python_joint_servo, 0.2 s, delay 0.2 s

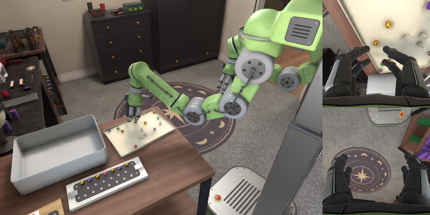R joints -11 -53 92 80 105 165 26, 362 -142 61, 0 0 -100, 0 100 0, 126, tips 18 -74 147, 18 74 147, -18 74 147, -18 -74 147. L joints 22 13 33 77 111 146 70, 531 432 46, 10 23 -97, -92 40 0, 29, tips 19 22 146, 18 -23 146, -18 -23 146, -18 23 146. Torso joints 623. Base. Camera -209 836 705, 63 -51 -59, -65 -76 -4
right.servo_j([-0.195, -0.922, 1.600, 1.390, 1.834, 2.874, 0.458])
right.gripper.move(0.126)
right.move_thumb(0.018, -0.074, 0.147)
right.move_index(0.018, 0.074, 0.147)
right.move_middle(-0.018, 0.074, 0.147)
right.move_ring(-0.018, -0.074, 0.147)
left.servo_j([0.392, 0.226, 0.571, 1.349, 1.929, 2.547, 1.226])
left.gripper.move(0.029)
left.move_thumb(0.019, 0.022, 0.146)
left.move_index(0.018, -0.023, 0.146)
left.move_middle(-0.018, -0.023, 0.146)
left.move_ring(-0.018, 0.023, 0.146)
torso.move(0.623)
base.move(0.000, 0.000, 0.000)

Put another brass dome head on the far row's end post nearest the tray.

right.servo_j([-0.195, -0.923, 1.599, 1.391, 1.834, 2.874, 0.458])
left.servo_j([0.391, 0.231, 0.500, 1.375, 1.998, 2.462, 1.301])
left.gripper.move(0.017)
left.move_thumb(0.019, 0.016, 0.146)
left.move_index(0.018, -0.018, 0.146)
left.move_middle(-0.018, -0.016, 0.147)
left.move_ring(-0.018, 0.016, 0.146)
